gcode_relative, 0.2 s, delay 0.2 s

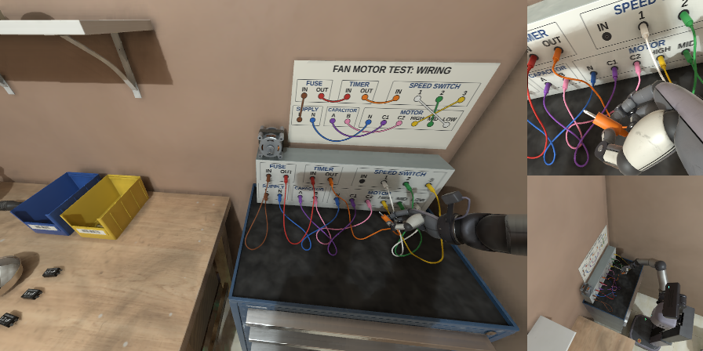R 502 -275 1112, 9 86 -51, 87 -32 -38, 2, tips 14 28 90, 16 48 92, 5 37 53, -9 36 47. Base. Head 6 38. Camera 137 6 1530, 78 8 -61, 10 -100 0

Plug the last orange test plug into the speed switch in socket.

G91 G1 X8.2 Y-0.3 Z0.4 A-1.0 B0.8 C-8.1 S0.0
